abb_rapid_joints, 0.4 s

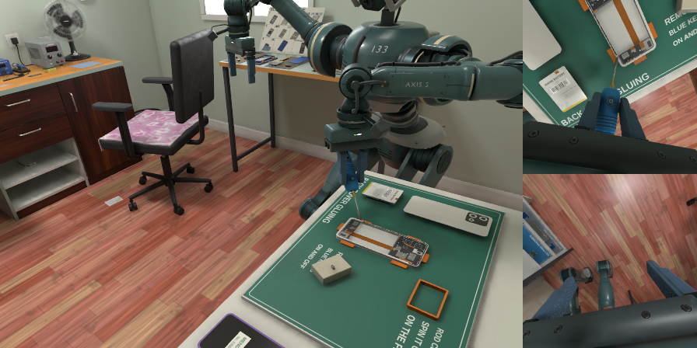R joints -26 135 40 108 -51 82 -138, 398 -252 193, 0 0 -100, 0 -100 0, 110. L joints 111 59 -105 106 96 -92 -68, 449 300 83, 4 9 -100, 92 -40 0, 29. Torso joints 253. Base. Camera 967 781 492, -45 -75 -49, -84 54 -5
T_ROB_R: MoveAbsJ [-25.9,135.1,40.2,108.5,-50.6,82.4,-138.4], vmax, fine, tool0;
T_ROB_R: g_MoveTo 110.0;
T_ROB_L: MoveAbsJ [110.7,58.7,-104.7,106.2,95.8,-92.1,-67.7], vmax, fine, tool0;
T_ROB_L: g_MoveTo 29.1;
Set_torso [253.3];
Set_base [0.0,0.0,0.0];

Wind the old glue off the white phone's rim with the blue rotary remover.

T_ROB_L: MoveAbsJ [110.6,58.7,-104.7,106.0,96.1,-92.0,-67.8], vmax, fine, tool0;
T_ROB_L: g_MoveTo 0.0;
Set_base [-0.1,0.0,0.0];
